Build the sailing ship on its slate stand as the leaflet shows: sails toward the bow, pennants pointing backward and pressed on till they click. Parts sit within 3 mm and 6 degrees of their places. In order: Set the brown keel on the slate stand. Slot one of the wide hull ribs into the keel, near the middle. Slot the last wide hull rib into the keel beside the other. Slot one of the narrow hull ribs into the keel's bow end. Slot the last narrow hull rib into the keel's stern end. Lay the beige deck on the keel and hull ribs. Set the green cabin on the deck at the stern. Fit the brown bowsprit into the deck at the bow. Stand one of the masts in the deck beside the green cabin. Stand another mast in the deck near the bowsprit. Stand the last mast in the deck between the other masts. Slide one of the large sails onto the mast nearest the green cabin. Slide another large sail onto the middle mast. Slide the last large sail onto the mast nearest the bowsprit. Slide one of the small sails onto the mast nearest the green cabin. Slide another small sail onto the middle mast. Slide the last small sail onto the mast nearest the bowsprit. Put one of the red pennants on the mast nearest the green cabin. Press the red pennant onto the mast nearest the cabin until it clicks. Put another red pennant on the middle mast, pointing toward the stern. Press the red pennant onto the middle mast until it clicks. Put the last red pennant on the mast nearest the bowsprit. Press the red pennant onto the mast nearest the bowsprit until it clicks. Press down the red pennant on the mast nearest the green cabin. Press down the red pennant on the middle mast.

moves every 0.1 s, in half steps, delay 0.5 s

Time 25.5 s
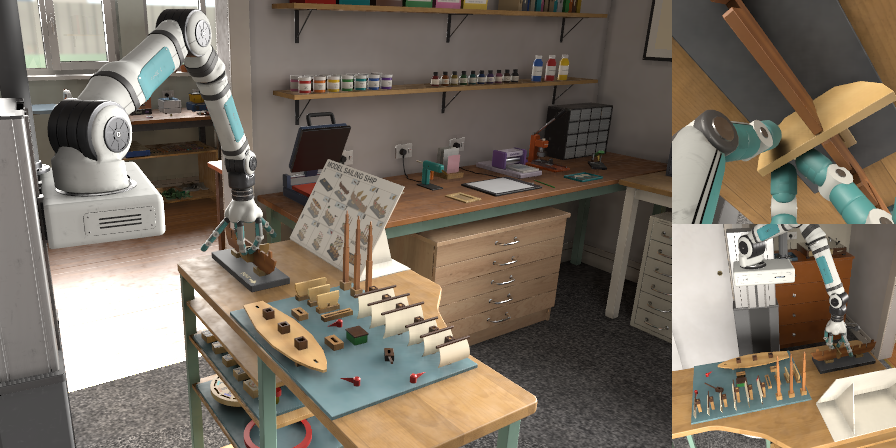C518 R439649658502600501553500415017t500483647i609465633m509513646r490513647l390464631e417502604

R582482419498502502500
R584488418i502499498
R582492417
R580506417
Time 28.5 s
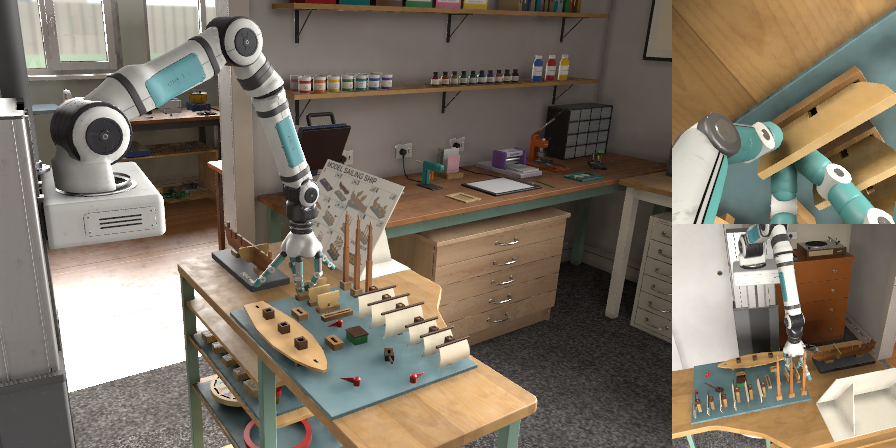C518 R481659617500600500552500414011t500487647i613463629m508511647r492511647l389464631e447506585

Rt500512491i496502504m493491492r508490491l503501503
Rt500516489i493502506m491488490r509488490l506502505
R498490498t500515490i492502507m491489491l506502505
R498480498i493502506r509489492l506502505
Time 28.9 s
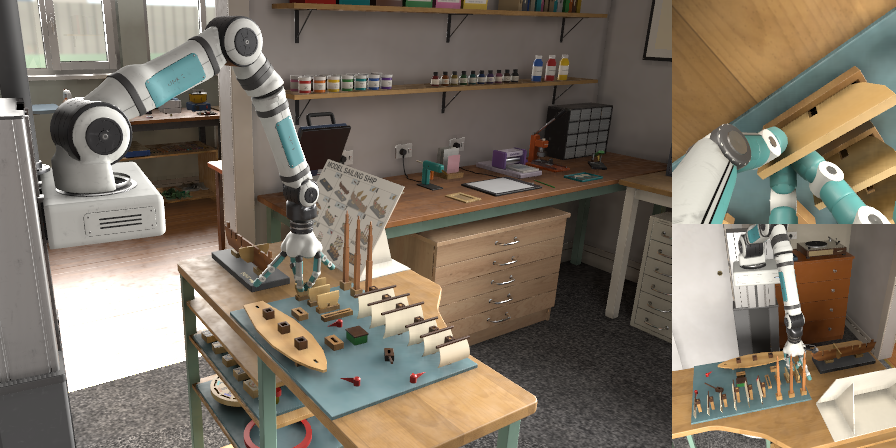C518 R481659617500600500552500414006t500490648i613463629m507509648r493509648l388464630e446506585

R498458498i494502505l506502505
R500432498l505502504
R487418513
R464418537
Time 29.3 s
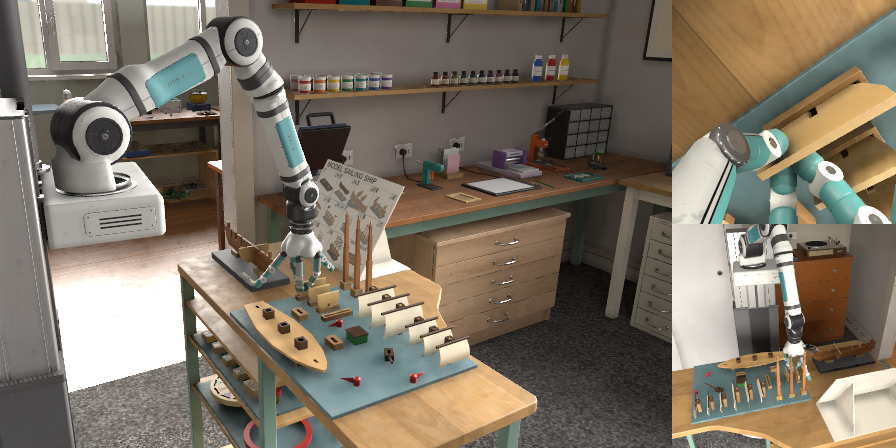C518 R481659617500600500552500414003t500491646i609465633m506508646r494508647l392465634e447506585

R442430561
R429444576
R422454581
R422456583
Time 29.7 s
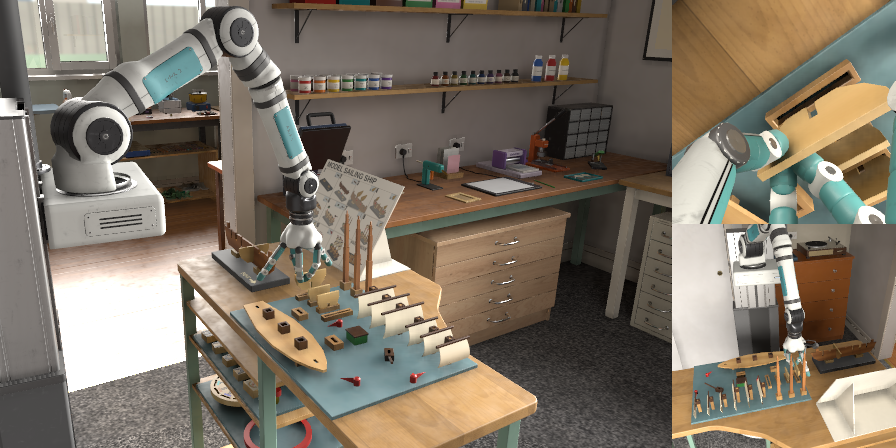C518 R481651617500600500552500414003t500491646i601467639m506508646r494508647l399467639e444499583

R422458583
R422458585
R420462583502498502500
R420470585
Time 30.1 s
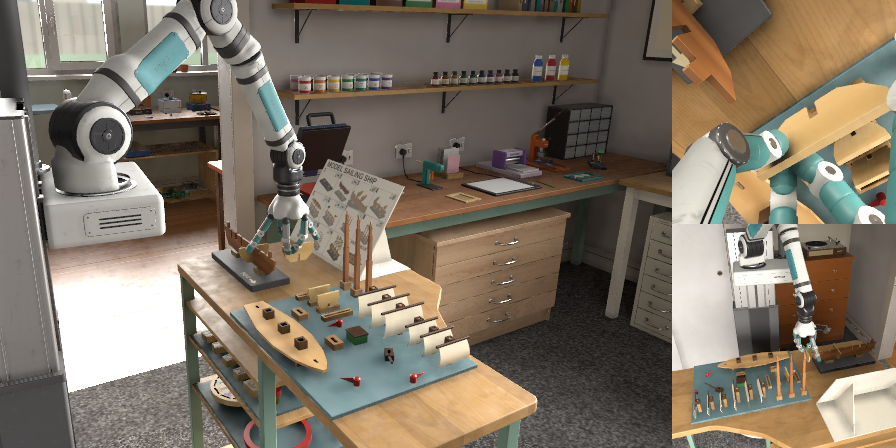C518 R470636629500600500552500414003t500491646i601467639m506508646r494508647l400468640e432490584

R422494585
R424524583
R429548574
R438564562
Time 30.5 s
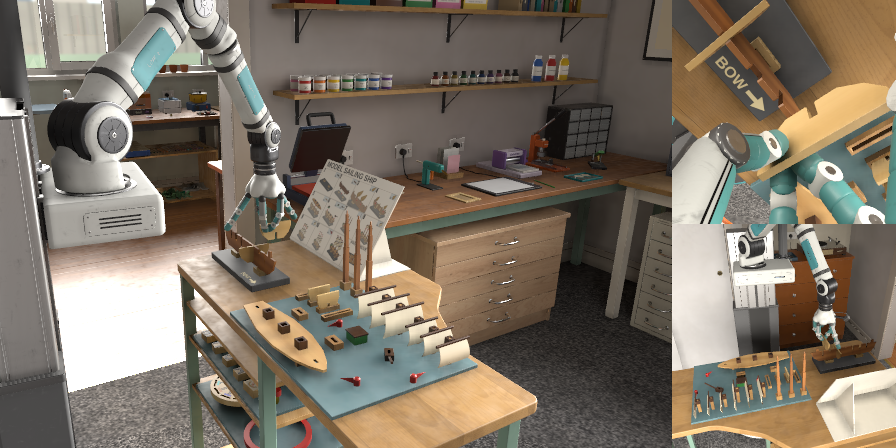C518 R453628647500600500552500414003t500491646i601467639m506508646r494508647l400468640e421487589

R458554542
R480526518
hold
hold
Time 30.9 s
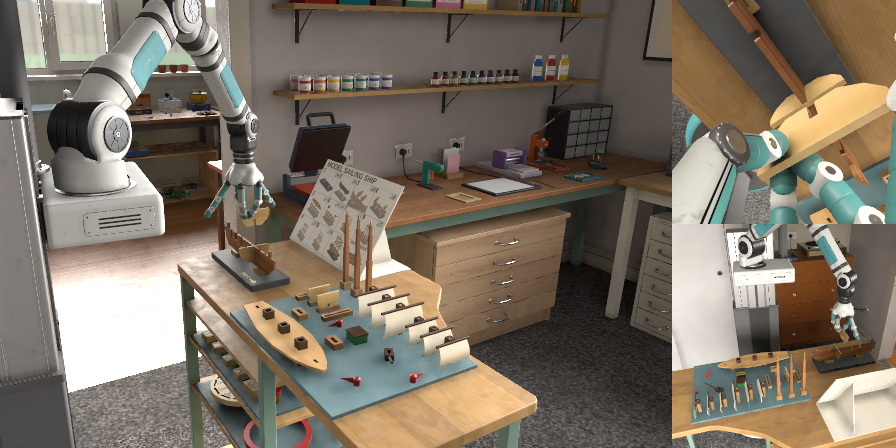C518 R437627666500600500552500415003t500491646i601467639m506508646r494508647l400468640e412492598

hold
hold
R498504500498498498500
R498508500496498498500
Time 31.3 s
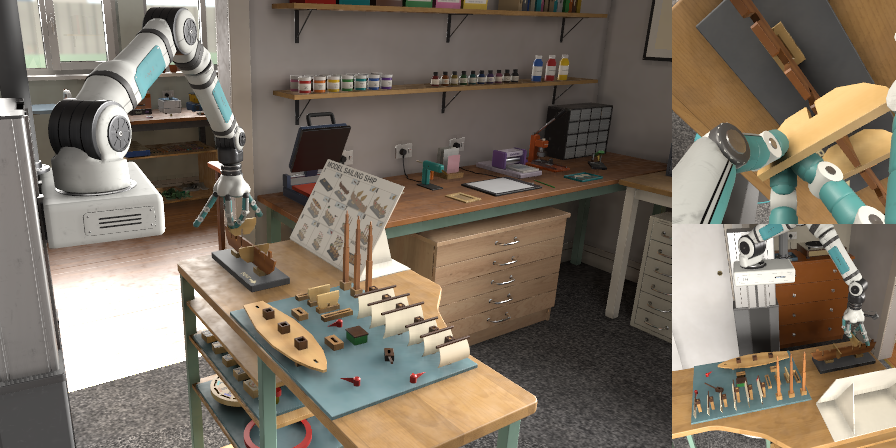C518 R427637676500600500552500415003t500491646i601467639m506508646r494508647l400468640e409502606

R498510500
R500512498
R500524496
R500536496
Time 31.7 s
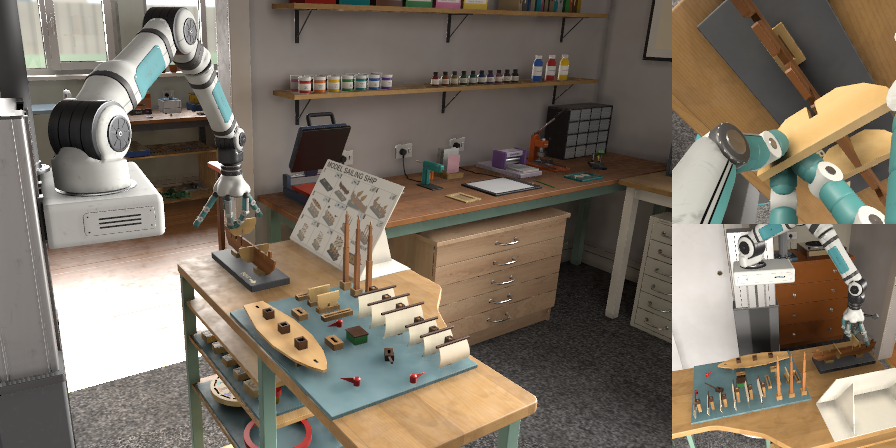C518 R427637676499600500552501415003t500491646i601467639m506508646r494508647l400468640e409502606

R498544498
R498542498
R498530498
R498518496
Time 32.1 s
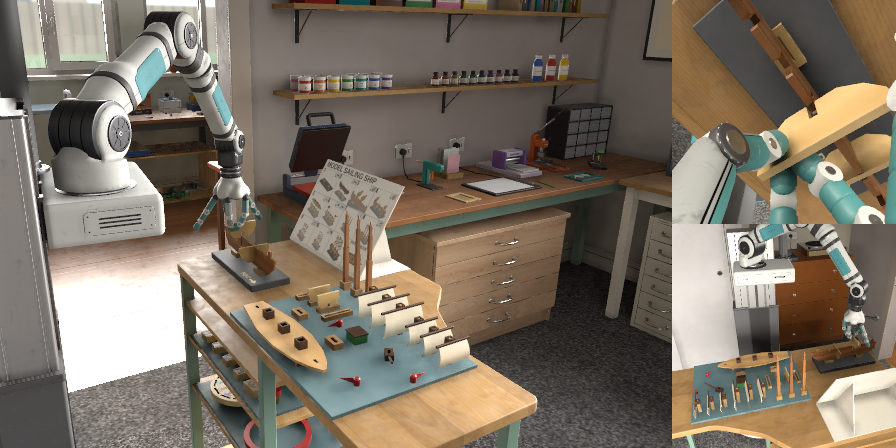C518 R427640676500600498553498415003t500491646i601467639m506508646r494508647l400468640e408504607

hold
hold
R500498498
hold
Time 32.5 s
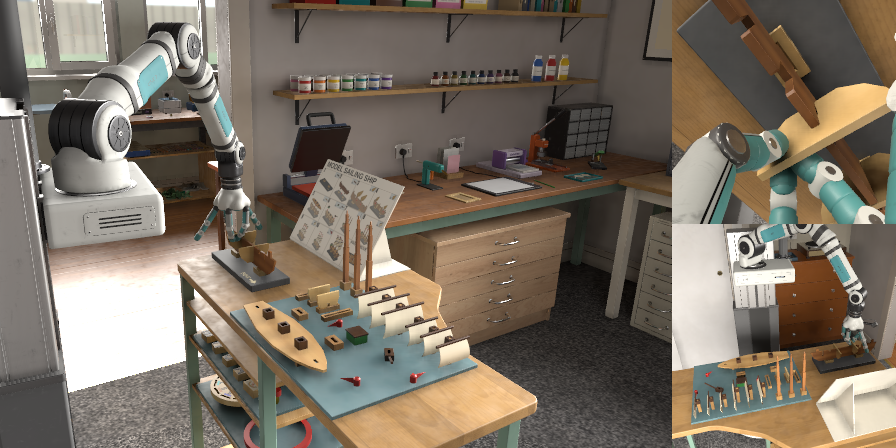C518 R427649676500600498553498415003t500491646i601467639m506508646r494508647l400468640e409510610

Rt500511494m494492495r507491494
Rt500504498m498497498r503497498
Rt500499500m500501500r500501500
hold
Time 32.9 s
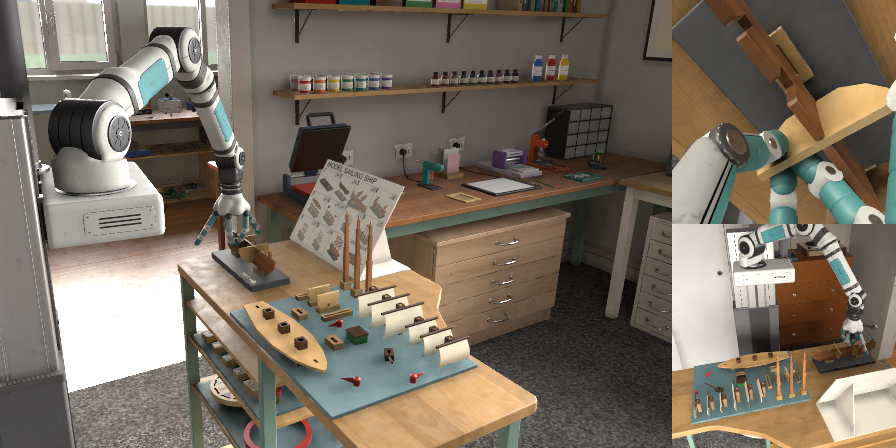C518 R427651676500600499553499415003t500491646i601467639m506508646r494508647l400468640e409512611

Rt500499499m500500499r500501499
Rm500500499r500501499
Rt500497500m502502500r498502500
Rt500495500i504499497m503504500r497504500l496499497
Rt500495500i506498495l494498496
Rt500497500i506498495m502503500l490496491
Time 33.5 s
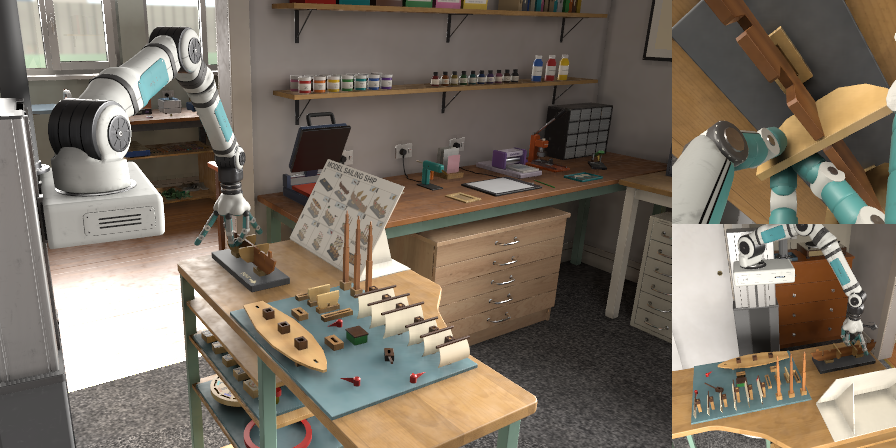C518 R427651676500600499553499415007t500489647i601467639m507509647r493509647l400468640e409512611

R498494498i507498494l491497493
R500482498i507498494m501502501l493498494
R500468496500496500500i506498495l495498495
R508458483500486500500m500500501
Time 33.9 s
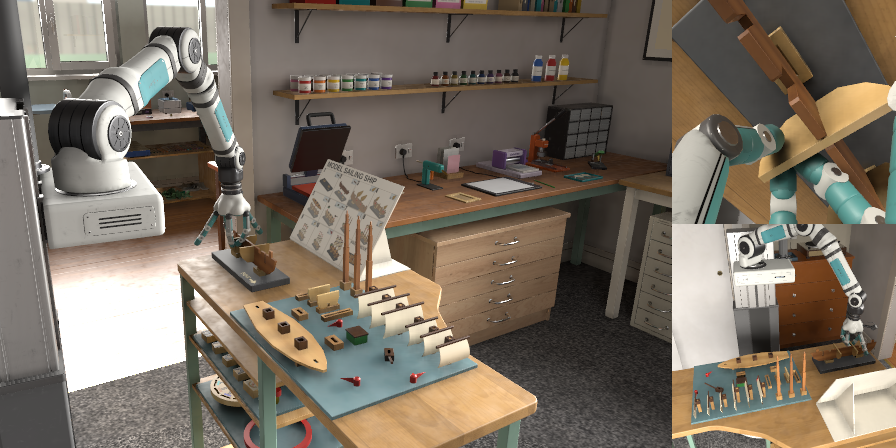C518 R427651676500600499553499415013t500485646i602467638m509511646r491512647l399468640e409512611

R517458467500472500500
R529470451500452500500m500499500
R536482439500438500500
R541488432500432500500l499500500
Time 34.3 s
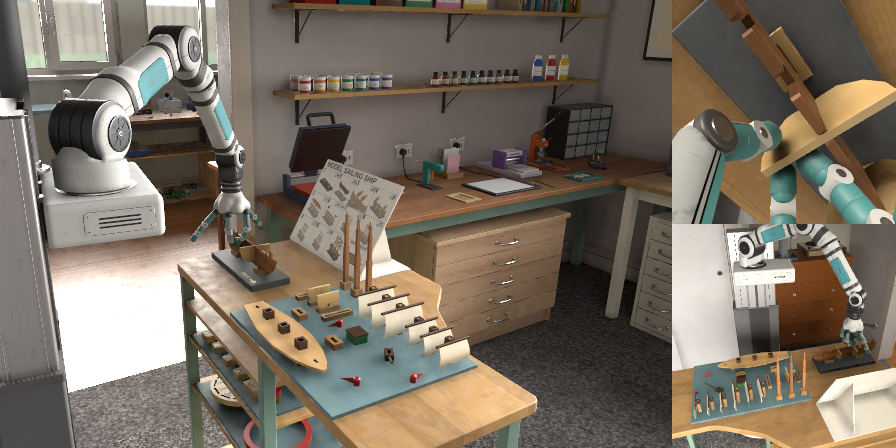C518 R427649676501600499553499415017t500483646i610464632m510514647r490513647l390464632e409511611

R543488432500432500500
R541488430498432500500
R541488432498432500500
R541488432500430500500
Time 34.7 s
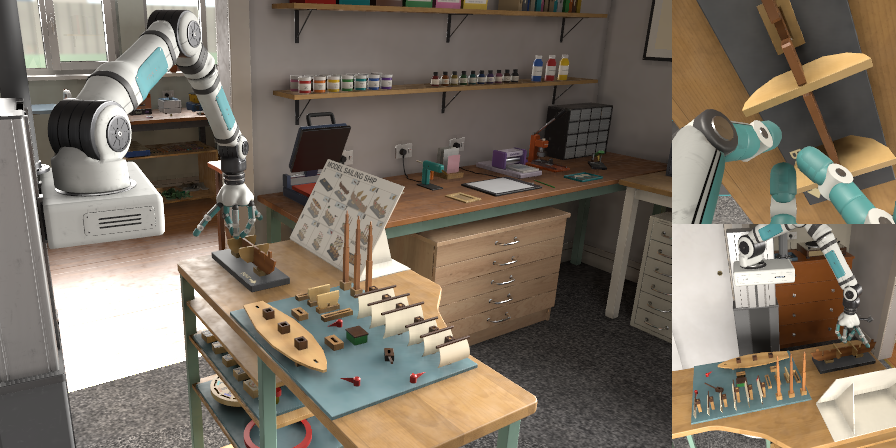C518 R433642667501600499578499437017t500483646i613463629m510513647r490513647l388463629e412501604

R541488432500430500500
R541488430500432500500
R541488432498432500500
R541488432498430500500
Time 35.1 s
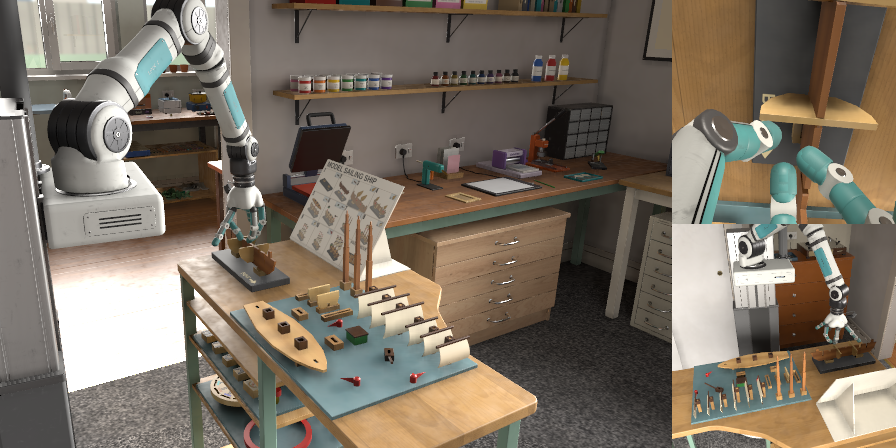C518 R441640654501600499597499477017t500483646i613463629m510513647r490513647l387463629e416496599

R541490432498430500500
R541488432500432500500
R541488432500432500500
R541488432500430500500
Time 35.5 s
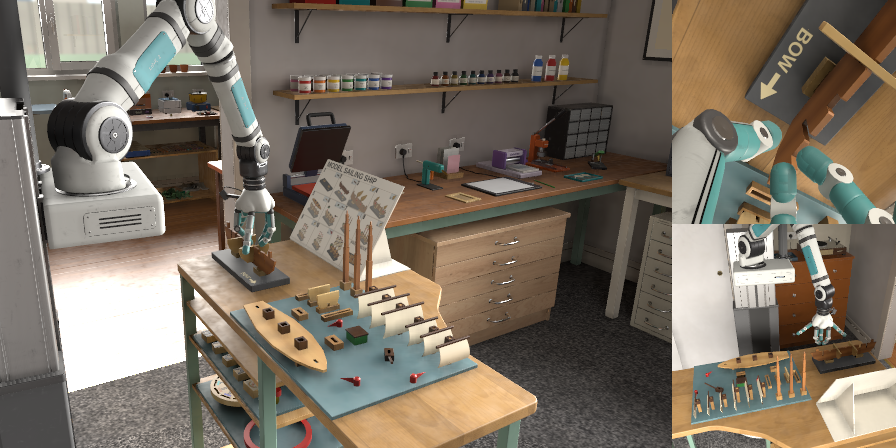C518 R450638640501600500596499527017t500483646i613463629m510513647r490513647l387463629e421490592

R541490430500430500500
R543490432498432500500
R544492434498432500500
R550504438500430500500
